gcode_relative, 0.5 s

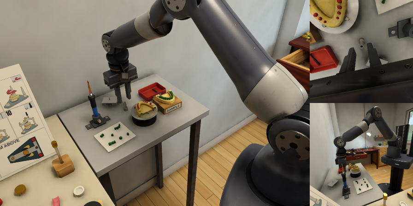R 622 -131 60, 0 -1 -100, 41 91 -1, 28. Base. Camera 127 452 599, 42 -68 -60, -87 -49 -5

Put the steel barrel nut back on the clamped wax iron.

G91 G1 X-1.0 Y0.9 Z-45.3 A0.4 B-0.1 C0.5 S27.9
